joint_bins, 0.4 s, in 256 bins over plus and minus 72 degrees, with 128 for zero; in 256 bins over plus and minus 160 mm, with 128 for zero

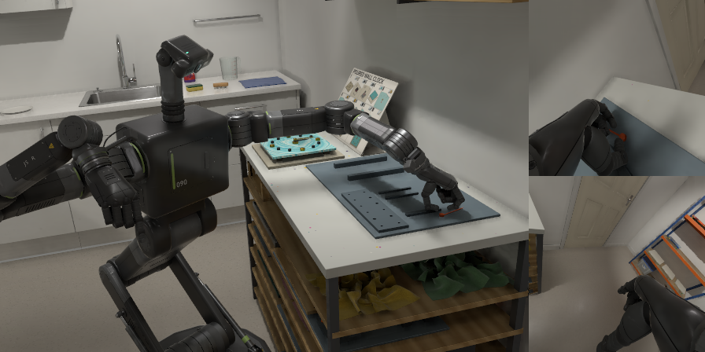R joints 129 91 -82 135 93 -92 44, 340 -338 186, 0 1 -100, 100 0 0, 65, tips 15 -9 124, 15 99 126, 7 44 74, -10 40 66, -21 39 60. L joints 99 56 -95 79 55 -67 66, 638 438 22, 6 4 -100, -83 -56 -7, 10, tips 18 -30 107, 18 -65 108, 6 -44 74, -10 -40 66, -21 -39 59. Torso joints 207. Base. Camera 1243 -765 645, -69 63 -36, 69 72 -7

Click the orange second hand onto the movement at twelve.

128 128 128 128 128 128 128 172 128 128 128 128 128 128 128 128 128 128 128 128 128 128 128 125 127 128 128 125 126 135 26 128 128 128 128 128 128 128 128 128 128 128 128 128 128 128 128 128 128 128
